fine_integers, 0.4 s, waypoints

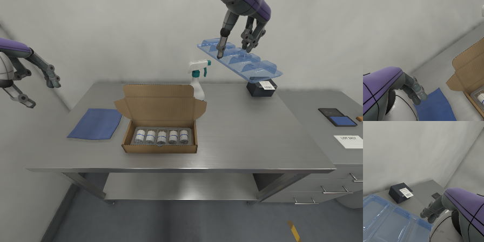R 556 -140 366, 19 0 -98, 41 -91 8, 72, tips 15 5 125, 24 93 128, 6 91 125, -10 43 56. L 430 321 320, 0 0 -100, -100 0 0, 59, tips 15 -9 124, 23 -83 125, 6 -84 125, -10 -40 66. Base. Head 0 47. Camera 171 0 498, 68 0 -73, 0 -100 0
55563,-14020,36605,30194,6589,2921,7175,1520,486,12451,2366,9264,12788,573,9059,12510,-986,4305,5573,42987,32076,31988,22199,-22225,1,5917,1526,-941,12424,2324,-8348,12526,642,-8369,12545,-986,-4027,6556,0,0,0,12,8190

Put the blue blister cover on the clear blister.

51465,-5295,36632,28471,13223,2919,5724,1513,1461,12451,2400,9562,12666,570,8384,12444,-983,4266,5606,42976,32057,32001,22202,-22228,5,5917,1497,-995,12423,2321,-8364,12526,637,-8360,12547,-988,-4026,6565,13,-21,1,20,8188
